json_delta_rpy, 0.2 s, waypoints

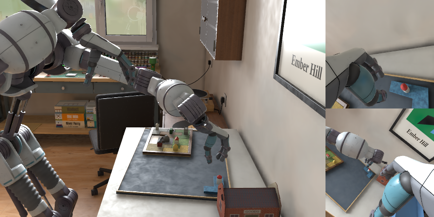R 484 -308 449, 0 0 -100, 97 25 1, 119, tips 21 -14 152, 30 130 154, 6 130 155. L 856 -130 106, -1 0 -100, -75 -67 1, 35, tips 21 -30 153, 33 -85 155, 9 -86 154. Camera 820 -1334 716, -14 94 -32, 99 15 1

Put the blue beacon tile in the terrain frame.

{"right": {"position": {"x": -0.3, "y": -0.2, "z": 0.0}, "rotation": {"roll": 0.2, "pitch": -0.1, "yaw": 0.0}, "thumb": {"thumb_x": -0.1, "thumb_y": 0.1, "thumb_z": 0.0}, "index": {"index_x": 0.0, "index_y": -0.1, "index_z": 0.0}, "middle": {"middle_x": -0.1, "middle_y": 0.0, "middle_z": 0.0}}, "left": {"position": {"x": 17.4, "y": -46.2, "z": -8.0}, "rotation": {"roll": 0.5, "pitch": -1.0, "yaw": 4.5}, "grip": 0.30, "thumb": {"thumb_x": 0.1, "thumb_y": 0.3, "thumb_z": 0.0}, "index": {"index_x": 0.0, "index_y": 0.4, "index_z": 0.0}, "middle": {"middle_x": 0.0, "middle_y": -0.7, "middle_z": 0.0}}}
